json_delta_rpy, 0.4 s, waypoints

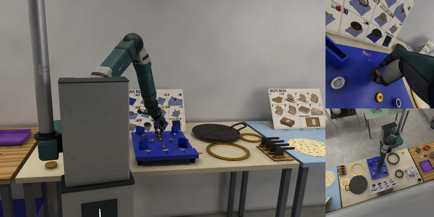R 413 -399 881, 0 0 -100, 64 -77 0, 10, tips 15 29 124, 15 65 125, 7 42 71. Base. Camera -1115 63 1464, 92 -29 -26, -29 -96 3

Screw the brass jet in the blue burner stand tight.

{"arm": {"position": {"x": 1.6, "y": 2.0, "z": -0.1}, "rotation": {"roll": 0.0, "pitch": 0.0, "yaw": 0.2}, "grip": 0.07, "thumb": {"thumb_x": 0.0, "thumb_y": 4.0, "thumb_z": 0.0}, "index": {"index_x": 0.0, "index_y": -4.9, "index_z": 0.0}, "middle": {"middle_x": -0.7, "middle_y": 1.6, "middle_z": 3.3}}}
